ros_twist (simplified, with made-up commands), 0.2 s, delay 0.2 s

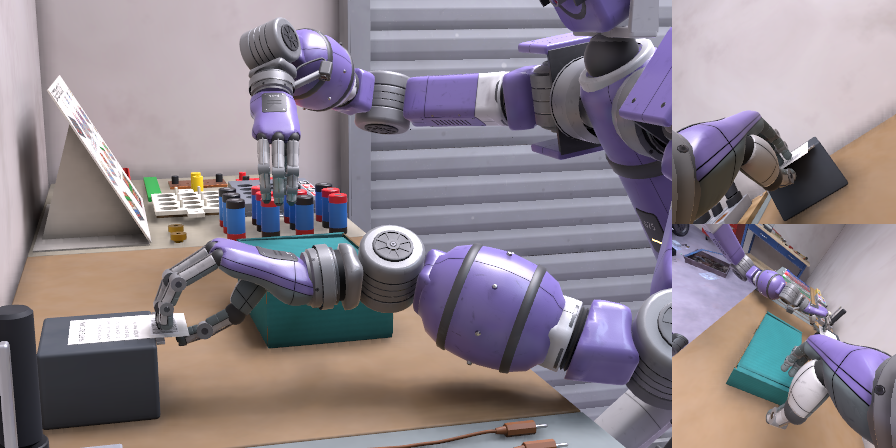R 526 -149 959, 0 0 -100, 15 99 0, 60, tips 15 10 125, 21 85 125, 4 84 125, -13 85 122. L 708 229 898, 77 -2 -64, -64 1 -77, 13, tips 15 -31 124, 21 -60 125, 4 -59 126, -12 -61 122. Base. Camera 767 1183 1197, -22 -95 -21, -97 23 -1

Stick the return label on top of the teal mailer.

right_twist: {linear: {x: 0.000, y: 0.000, z: 0.000}, angular: {x: 0.00, y: 0.00, z: 0.00}}
right_gripper: {position: 0.060}
right_thumb: {thumb_x: 0.000, thumb_y: 0.000, thumb_z: 0.000}
right_index: {index_x: 0.000, index_y: 0.000, index_z: 0.000}
right_middle: {middle_x: 0.000, middle_y: 0.000, middle_z: 0.000}
right_ring: {ring_x: 0.000, ring_y: 0.000, ring_z: 0.000}
left_twist: {linear: {x: 0.000, y: 0.000, z: 0.000}, angular: {x: 0.00, y: 0.00, z: 0.00}}
left_gripper: {position: 0.004}
left_thumb: {thumb_x: 0.000, thumb_y: -0.011, thumb_z: 0.000}
left_index: {index_x: 0.000, index_y: 0.008, index_z: 0.000}
left_middle: {middle_x: 0.000, middle_y: 0.000, middle_z: 0.000}
left_ring: {ring_x: 0.000, ring_y: 0.015, ring_z: 0.000}
cmd_vel: {linear: {x: 0.000, y: 0.000}, angular: {z: 0.00}}
